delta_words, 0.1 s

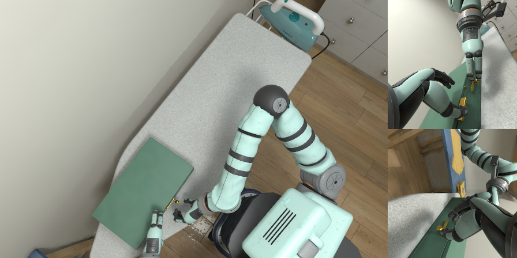R -46 964 -18, -47 82 33, -57 0 -82, 29, tips 13 19 105, 18 60 106, 3 60 105. L -117 939 -68, 0 91 41, 0 41 -91, 54, tips 12 -6 104, 18 -73 105, 4 -73 105. Base. Camera 1921, -1 97 25, 100 1 0

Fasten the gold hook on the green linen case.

R left 7 down 13 away 5 tipaway 0 close 1t500500500i500500500m500500501 L left 22 up 12 near 7 tipaway 0 close 1t500500500m500500500 B500500500
